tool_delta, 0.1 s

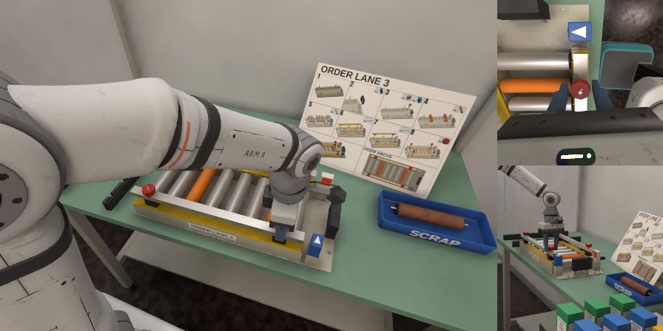R 78 512 324, 0 100 0, -23 0 -97, 39. Base. Camera 616, 1 71 71, 100 -1 0

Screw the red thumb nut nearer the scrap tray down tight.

R500500500500500443500
